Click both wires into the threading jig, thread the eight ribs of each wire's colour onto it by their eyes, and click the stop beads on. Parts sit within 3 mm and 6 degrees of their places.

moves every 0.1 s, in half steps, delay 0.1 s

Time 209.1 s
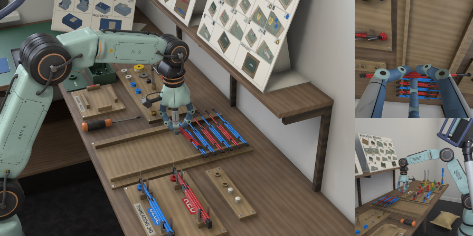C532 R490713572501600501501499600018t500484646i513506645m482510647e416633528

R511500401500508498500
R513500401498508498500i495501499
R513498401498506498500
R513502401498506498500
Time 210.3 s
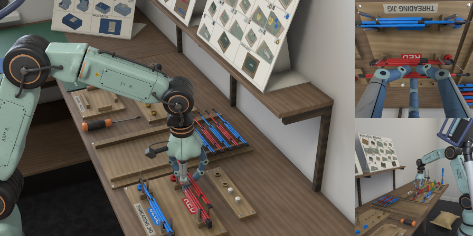C532 R497717519506600503514497599018t500484646i513506646m482510647e411629517

hold
R498500498
R496500496
R496502498
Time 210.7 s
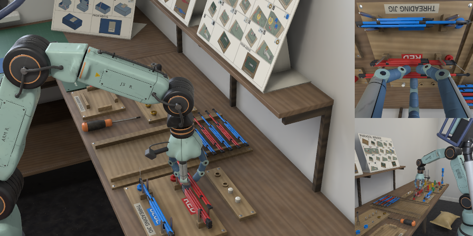C532 R497717519506600502514497599018t500484646i513506646m482510647e411629517

R498504500
R500506500
R500508500
R500510500
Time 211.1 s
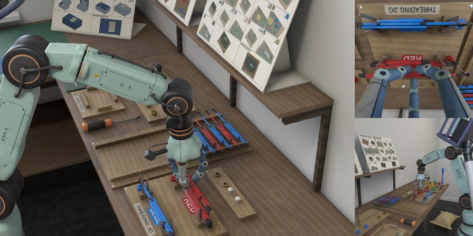C532 R497718518506600502514497599018t500484646i513506646m482510647e411629517

R500512500
hold
hold
Rt500501500i495502499m508496497
